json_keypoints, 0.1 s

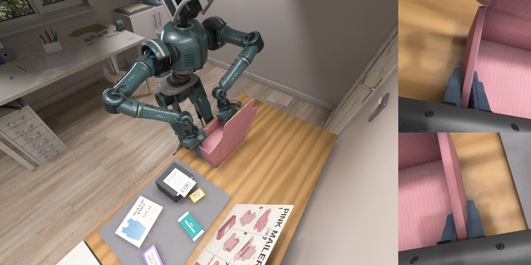R 471 -310 844, 47 3 -88, 7 -100 0, 9. L 470 -71 855, 52 3 -85, 7 -100 0, 12. Base. Camera 843 -676 1621, -47 45 -76, 70 72 -1
{"right": {"points": [415.3, -313.5, 949.8, 470.3, -295.6, 843.7, 472.2, -324.4, 843.8]}, "left": {"points": [407.3, -75.1, 957.4, 471.0, -86.6, 855.2, 468.8, -55.1, 855.1]}, "base": [0.0, 0.0, 0.000]}

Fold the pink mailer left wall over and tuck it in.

{"right": {"points": [415.0, -312.1, 949.6, 470.4, -297.4, 843.8, 472.0, -317.4, 843.7]}, "left": {"points": [407.6, -71.7, 955.8, 470.6, -80.4, 853.3, 468.8, -54.6, 853.2]}, "base": [0.1, 0.0, 0.000]}
